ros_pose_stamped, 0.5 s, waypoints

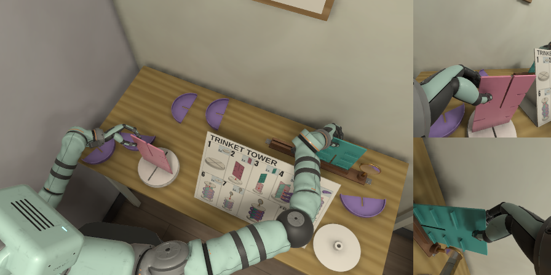R 537 -686 212, -6 -65 -76, 97 -23 12, 10, tips 13 28 105, 20 49 106, 5 52 105. L 466 18 196, -19 -80 -57, -96 27 -6, 14, tips 13 -27 105, 20 -53 105, 5 -53 105. Base. Camera 1 -376 1222, 44 12 -89, 14 -99 -6
right_pose: {position: {x: 0.5369, y: -0.6863, z: 0.2118}, orientation: {x: 0.748, y: 0.564, z: -0.233, w: 0.259}}
right_gripper: {position: 0.0104}
right_thumb: {thumb_x: 0.0132, thumb_y: 0.0278, thumb_z: 0.1048}
right_index: {index_x: 0.0197, index_y: 0.0493, index_z: 0.1057}
right_middle: {middle_x: 0.0052, middle_y: 0.0523, middle_z: 0.1051}
left_pose: {position: {x: 0.4657, y: 0.0180, z: 0.1964}, orientation: {x: 0.523, y: -0.716, z: 0.300, w: 0.351}}
left_gripper: {position: 0.0136}
left_thumb: {thumb_x: 0.0129, thumb_y: -0.0268, thumb_z: 0.1048}
left_index: {index_x: 0.0204, index_y: -0.0529, index_z: 0.1051}
left_middle: {middle_x: 0.0052, middle_y: -0.0530, middle_z: 0.1051}
base: {forward: 0.0000, left: 0.0000, turn_left: 0.000}

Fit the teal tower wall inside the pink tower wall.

right_pose: {position: {x: 0.5364, y: -0.6888, z: 0.2086}, orientation: {x: 0.747, y: 0.565, z: -0.233, w: 0.260}}
right_gripper: {position: 0.0000}
right_thumb: {thumb_x: 0.0130, thumb_y: 0.0318, thumb_z: 0.1042}
right_index: {index_x: 0.0200, index_y: 0.0443, index_z: 0.1050}
right_middle: {middle_x: 0.0052, middle_y: 0.0429, middle_z: 0.1053}
left_pose: {position: {x: 0.4653, y: 0.0144, z: 0.1940}, orientation: {x: 0.523, y: -0.715, z: 0.301, w: 0.354}}
left_gripper: {position: 0.0000}
left_thumb: {thumb_x: 0.0130, thumb_y: -0.0367, thumb_z: 0.1049}
left_index: {index_x: 0.0205, index_y: -0.0436, index_z: 0.1053}
left_middle: {middle_x: 0.0052, middle_y: -0.0434, middle_z: 0.1052}
base: {forward: 0.0000, left: -0.0002, turn_left: 0.000}
